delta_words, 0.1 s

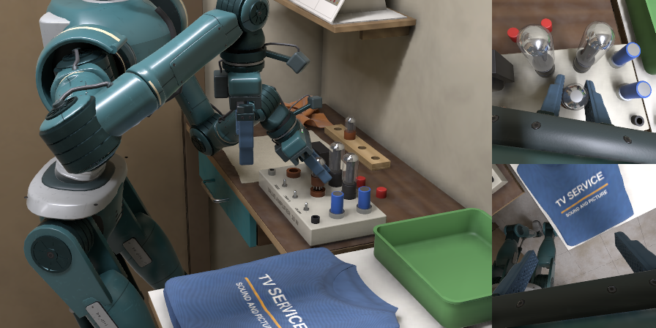R -6 448 1086, 0 100 1, 5 1 -100, 110. L 162 672 1450, 64 77 1, 0 1 -100, 28. Base. Camera 1567, 0 41 91, 100 1 0

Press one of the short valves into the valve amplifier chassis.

R right 0 L down 4 close 27 B500500500
